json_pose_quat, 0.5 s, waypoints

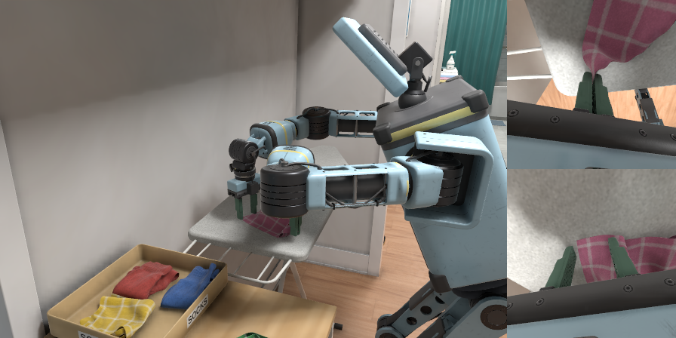R 566 7 900, -3 -2 -100, -52 -86 3, 47. L 385 113 915, 0 -1 -100, -43 -90 1, 2. Base. Camera 179 1155 1466, 29 -90 -33, -95 -30 -1
{"right": {"position": [0.566, 0.007, 0.900], "rotation": [0.014, 0.963, -0.268, -0.013], "gripper": 0.047}, "left": {"position": [0.385, 0.113, 0.915], "rotation": [0.004, 0.975, -0.221, 0.003], "gripper": 0.002}, "base": [0.000, 0.000, 0.000]}

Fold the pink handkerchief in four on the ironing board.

{"right": {"position": [0.566, 0.007, 0.895]}, "left": {"position": [0.385, 0.113, 0.914], "gripper": 0.000}}
